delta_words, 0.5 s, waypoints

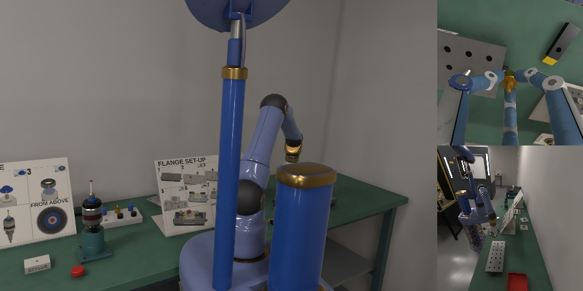R 339 528 1372, 0 100 0, -96 0 -26, 17, tips 0 -18 145, 13 8 146, -15 9 146. Base. Camera 641, 1 23 97, 100 -5 0

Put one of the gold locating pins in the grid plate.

R right 96 down 10 away 62 tipaway 1 cw 5 close 15t500519490i475487483m524484484 B500500500
